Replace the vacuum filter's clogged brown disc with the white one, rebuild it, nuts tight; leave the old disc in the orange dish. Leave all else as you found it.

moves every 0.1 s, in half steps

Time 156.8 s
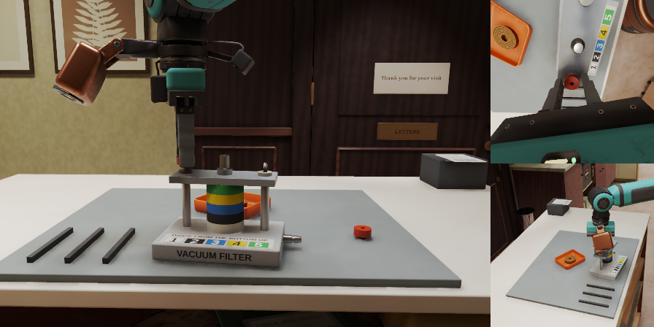C510 R479528389500600500532500405034

R502498500500344500500
R500496498500344500500
R500498498500344500500
R500498498498344500500
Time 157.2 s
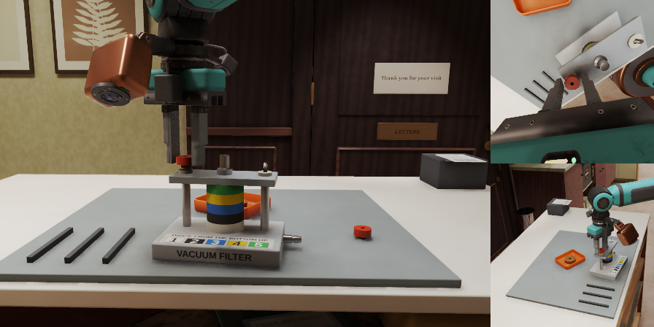C510 R479528389500600500592500460034

R500498498498350498500
R500498498500390498500
R500496498500434500500
hold
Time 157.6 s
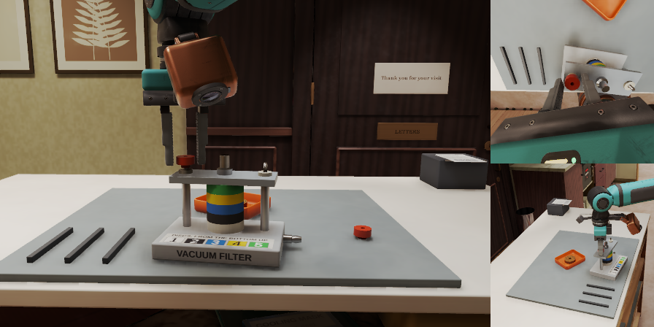C510 R479528389500600500597500525034

R502496498500492500466
hold
hold
hold
R500498498500508500500
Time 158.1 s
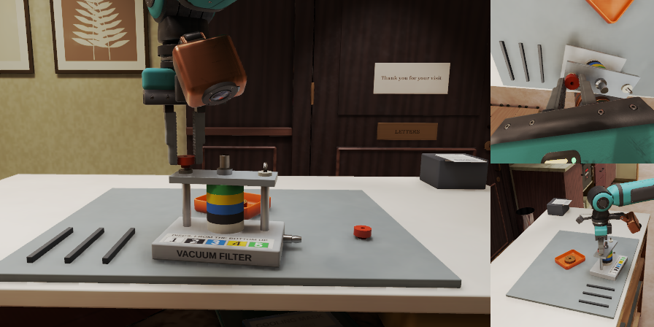C510 R479528389500600500596500528025

R500498498500546500500
R500498498500592500500
R500498498500630500500
R500498498500648500500
